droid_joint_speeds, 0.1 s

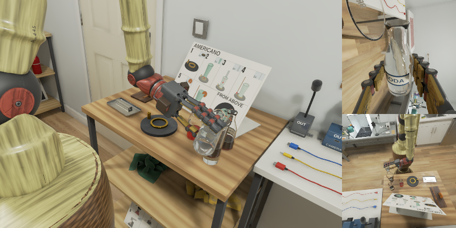R joints -3 22 24 126 -83 73 -96, 400 -246 180, -3 -95 -31, -6 -31 95, 54. Torso joints 256. Base. Camera -89 -466 535, 70 51 -50, 61 -79 6

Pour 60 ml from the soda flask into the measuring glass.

[0.04, -0.04, -0.08, 0.03, 0.01, -0.03, -0.40, 0.66, 0.000, 0.000, 0.000, 0.00]
